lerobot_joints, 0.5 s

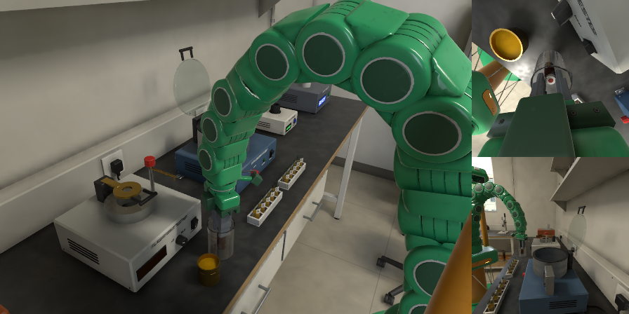R joints -34 6 -8 30 21 15 -82, 432 292 82, 1 0 -100, 97 26 1, 22. Camera -209 438 653, 84 -24 -49, -26 -97 2
{"j1.pos": -33.7, "j2.pos": 5.7, "j3.pos": -7.6, "j4.pos": 29.8, "j5.pos": 20.8, "j6.pos": 14.8, "j7.pos": -82.0, "grip.pos": 24}

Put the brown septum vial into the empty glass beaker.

{"j1.pos": -33.9, "j2.pos": 6.0, "j3.pos": -7.4, "j4.pos": 30.1, "j5.pos": 20.7, "j6.pos": 14.2, "j7.pos": -82.0, "grip.pos": 17}
